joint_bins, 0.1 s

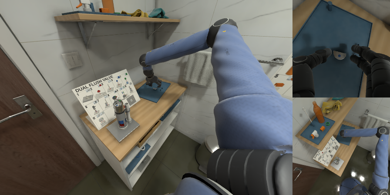R joints 120 43 -135 99 -73 -20 -91, 880 -524 66, 37 -49 -79, -65 -74 16, 52, tips 0 -38 176, 15 36 178, -15 36 178. Torso joints 540. Base. Head -27 37. Camera 134 -46 570, 71 -36 -60, -46 -89 0

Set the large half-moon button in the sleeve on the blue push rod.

127 128 127 127 130 127 128 86 128 128 128 128 128 128 128 128 128 128 128 128 128 128 128
